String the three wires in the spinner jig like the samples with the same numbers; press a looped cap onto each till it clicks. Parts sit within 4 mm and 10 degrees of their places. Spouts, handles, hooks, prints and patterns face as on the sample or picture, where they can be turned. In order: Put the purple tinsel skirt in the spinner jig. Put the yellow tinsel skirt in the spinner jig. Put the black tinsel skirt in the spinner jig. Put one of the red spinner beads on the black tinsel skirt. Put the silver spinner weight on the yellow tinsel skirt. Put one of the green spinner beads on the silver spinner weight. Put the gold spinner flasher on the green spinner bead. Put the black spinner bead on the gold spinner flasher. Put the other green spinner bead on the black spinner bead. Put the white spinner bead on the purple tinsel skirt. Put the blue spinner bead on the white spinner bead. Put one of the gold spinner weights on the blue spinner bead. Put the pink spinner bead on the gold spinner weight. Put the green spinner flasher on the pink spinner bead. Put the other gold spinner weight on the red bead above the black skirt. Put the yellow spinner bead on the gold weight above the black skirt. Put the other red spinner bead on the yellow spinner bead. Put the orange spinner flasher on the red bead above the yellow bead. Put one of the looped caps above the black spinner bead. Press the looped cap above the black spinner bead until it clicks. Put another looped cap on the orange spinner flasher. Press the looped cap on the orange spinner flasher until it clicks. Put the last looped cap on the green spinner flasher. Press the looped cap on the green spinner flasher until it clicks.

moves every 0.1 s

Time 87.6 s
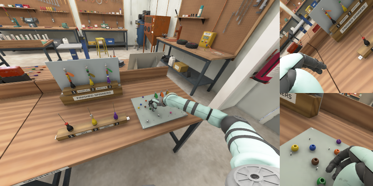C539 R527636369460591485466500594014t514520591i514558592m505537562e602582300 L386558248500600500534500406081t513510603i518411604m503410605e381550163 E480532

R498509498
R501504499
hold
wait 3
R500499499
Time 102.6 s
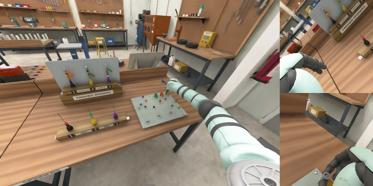C540 R568628416473591532577500564002t515527591i516547593m505536562e581576315 L386558248500600500534500406081t513510603i518411604m503410605e381550163 E480532

Rm500500497
Rt501505498i501495498
Rm500500497
hold
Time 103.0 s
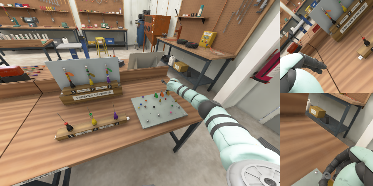C540 R568628416473591532577500564001t515528590i516547592m505536559e581576315 L386558248500600500534500406081t513510603i518411604m503410605e381550163 E480532

Rm500500497
hold
R500497499
R500491499m500501498
R500484498
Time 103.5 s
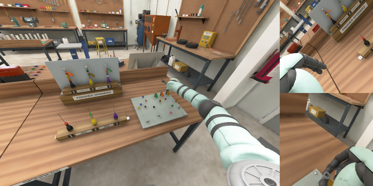C540 R568627416473591532577500564001t515528590i516547592m505537555e582575315 L386558248500600500534500406081t513510603i518411604m503410605e381550163 E480532

R499474498
R496467496500499500500
R485467488500494500500e515486497
R472471480500490500500e518488494
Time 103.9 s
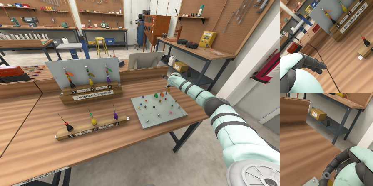C540 R565615413472591532574499567002t515528590i516547592m505537554e587570314 L386558248500600500534500406081t513510603i518411604m503410605e381550163 E480532

R463478475500488500500e515492494
R459485472500486500500
R458487471500485500500
R458487471500486500500
